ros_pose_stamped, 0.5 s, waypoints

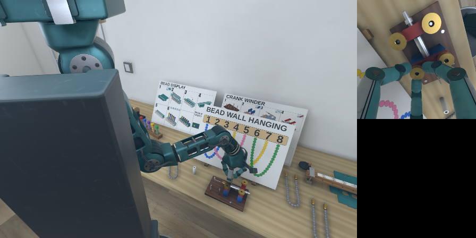R 160 -424 82, -1 -1 -100, 2 100 -1, 22, tips 0 -18 153, 17 10 153, -17 10 153. Base. Camera -343 -175 738, 83 -4 -56, -7 -100 -3
pose: {position: {x: 0.1603, y: -0.4239, z: 0.0818}, orientation: {x: -0.009, y: -1.000, z: 0.004, w: 0.005}}
gripper: {position: 0.0221}
thumb: {thumb_x: 0.0000, thumb_y: -0.0184, thumb_z: 0.1526}
index: {index_x: 0.0171, index_y: 0.0099, index_z: 0.1533}
middle: {middle_x: -0.0172, middle_y: 0.0099, middle_z: 0.1534}
base: {forward: 0.0000, left: 0.0000, turn_left: 0.000}

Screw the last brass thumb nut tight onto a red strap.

pose: {position: {x: 0.1604, y: -0.4230, z: 0.0808}, orientation: {x: -0.478, y: -0.878, z: -0.003, w: 0.002}}
gripper: {position: 0.0052}
thumb: {thumb_x: 0.0000, thumb_y: -0.0102, thumb_z: 0.1483}
index: {index_x: 0.0041, index_y: 0.0029, index_z: 0.1470}
middle: {middle_x: -0.0041, middle_y: 0.0029, middle_z: 0.1461}
base: {forward: 0.0002, left: 0.0000, turn_left: 0.000}
